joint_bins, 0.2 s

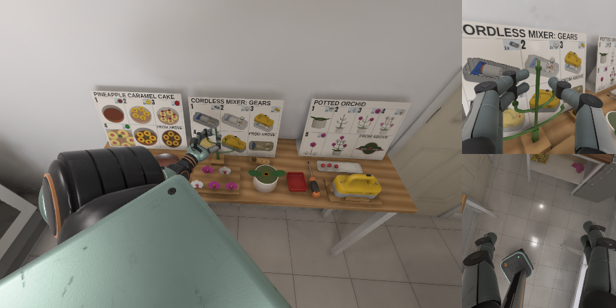R joints 43 92 120 -93 116 -42, 380 -495 640, 35 -30 -89, -45 -89 12, 126, tips 0 -75 146, 12 74 147, -12 74 147. L joints -29 44 82 67 37 74, 446 587 210, 95 32 0, 32 -95 -1, 28, tips 0 23 146, 12 -23 147, -12 -23 147. Torso joints 925. Base. Head 50 50. Camera 101 59 833, 41 49 -77, 77 -64 0

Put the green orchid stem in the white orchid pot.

128 128 128 128 128 128 255 128 128 128 128 128 128 128 128 128 132 127 125 126 126 130 39 128 126 128 128 130 128 128 130 128 128 128 128 128 128 128
